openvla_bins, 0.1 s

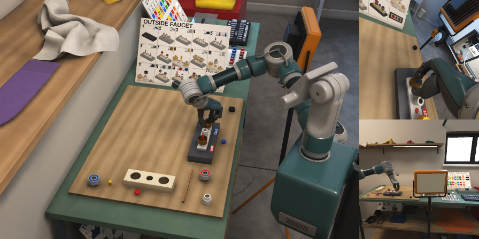R 110 6 1751, 2 79 61, 74 -42 53, 32, tips 15 20 125, 24 67 126, 6 67 126, -10 41 66, -21 39 59. Base. Camera 1152, 0 -80 -60

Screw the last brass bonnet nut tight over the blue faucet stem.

128 128 128 128 128 128 41 129 133 127 127 126 127 128 130 127 128 128 128 128 128 128 128 128 128
